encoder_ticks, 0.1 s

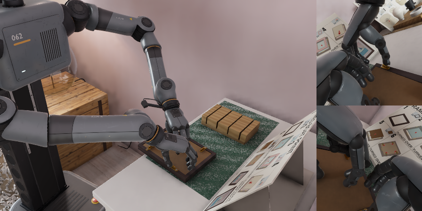R joints 64 33 -70 70 -126 35 -152, 648 52 47, 15 10 -98, 83 53 18, 43, tips 15 15 124, 26 75 125, 6 75 125, -15 76 121. L joints 48 64 -81 96 -20 -6 95, 605 116 42, 28 -23 -93, -73 58 -36, 31, tips 18 -27 122, 26 -75 124, 6 -75 124, -13 -40 66. Torso joints 652. Base. Camera 906 -544 666, -42 73 -53, 86 51 2
2778,2424,1248,2848,610,2446,320,43,15,15,124,26,75,125,6,75,125,-15,76,121,2593,2777,1122,3135,1824,1978,3133,31,18,-27,122,26,-75,124,6,-75,124,-13,-40,66,652,0,0,2048

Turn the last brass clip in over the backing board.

2785,2390,1245,2801,621,2436,304,30,17,18,124,26,75,125,6,75,125,-16,76,121,2563,2755,1149,3109,1810,1988,3124,41,17,-17,124,27,-75,124,6,-75,124,-13,-40,66,651,0,0,2047
